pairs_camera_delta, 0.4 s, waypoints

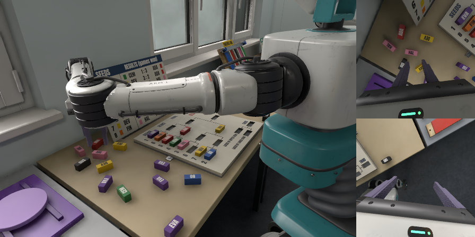R 596 -166 1019, 4 90 43, 95 -16 26, 128. L -281 81 792, 4 90 43, 99 -9 9, 43. Base. Camera 488, -4 -90 -43

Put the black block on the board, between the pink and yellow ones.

R: position x=+0 y=+0 z=+0 | L: position x=-56 y=+19 z=-18 rotation rx=+1.6 ry=+30.5 rz=+15.1 | base forward=+0 left=+0 turn_left=+0.0
